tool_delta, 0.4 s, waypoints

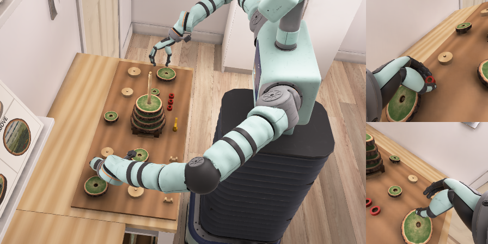R 7 980 1270, 2 93 -36, -100 0 -5, 38, tips 13 14 105, 20 65 105, 5 65 105. L -155 1057 764, 16 93 32, 89 0 -46, 18, tips 13 -23 104, 17 -53 105, 4 -54 105. Base. Camera 1083, 7 72 69, 99 -10 0

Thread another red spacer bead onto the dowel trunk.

R456485499497498506500t500500500i500500500m500500500 L504499433500500500497t500498499i500501500m500500500 B500499500
